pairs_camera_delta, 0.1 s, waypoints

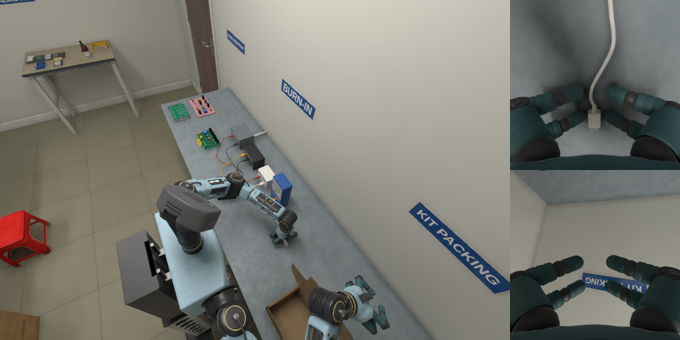R 349 388 663, 80 28 53, -24 -67 71, 25, tips 19 -20 109, 19 20 109, -19 20 109, -19 -20 109. L 146 361 1194, -1 63 78, 92 -29 25, 25, tips 19 21 109, 19 -21 108, -19 -20 108, -19 21 109. Base. Camera 1146, 2 -63 -78

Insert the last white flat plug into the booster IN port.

R: position x=+1 y=+0 z=+0 rotation rx=-0.3 ry=+0.0 rz=-0.5 grip=+1 thumb thumb_x=+0 thumb_y=+0 thumb_z=-1 index index_x=+0 index_y=+0 index_z=+0 middle middle_x=+0 middle_y=+0 middle_z=+0 ring ring_x=+0 ring_y=+0 ring_z=+0 | L: position x=+0 y=+2 z=+3 rotation rx=+0.1 ry=-0.4 rz=+0.2 grip=-1 thumb thumb_x=+0 thumb_y=-2 thumb_z=+1 index index_x=+0 index_y=+2 index_z=+1 middle middle_x=+0 middle_y=+2 middle_z=+1 ring ring_x=+0 ring_y=-2 ring_z=+1 | base forward=+0 left=+0 turn_left=+0.0
